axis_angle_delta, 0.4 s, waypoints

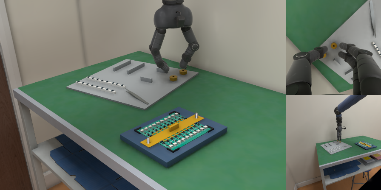R 943 -5 843, -1 -1 -100, -93 38 0, 33, tips 0 -28 177, 15 27 178, -15 27 178. Camera 390 -819 1189, 43 80 -41, 87 -50 -5

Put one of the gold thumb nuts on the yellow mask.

position: 0.2 0.0 -3.8; rotation: 0.35 -0.28 0.89 1.1; gripper: 3.3; thumb: 0.0 0.0 0.0; index: 0.0 0.0 0.0; middle: 0.0 0.0 0.1
